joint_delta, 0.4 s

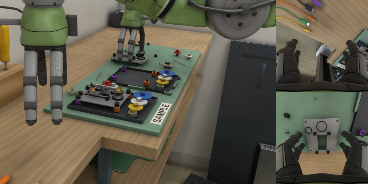R joints 1 0 53 53 130 134 35, 540 -206 47, 0 0 -100, -8 100 0, 106, tips 18 -61 147, 18 61 147, -18 61 147, -18 -61 147. L joints 30 -19 86 47 117 152 -153, 434 403 143, 0 0 -100, 51 -86 0, 126, tips 18 74 147, 18 -74 147, -18 -74 147, -18 74 147. Torso joints 748. Base. Camera 120 814 374, 32 -86 -40, -92 -38 6

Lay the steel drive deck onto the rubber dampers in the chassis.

R498501490512497503501499t500500500i500500500m500501500r500500500 L500501515487491510492500 T493 B500500500
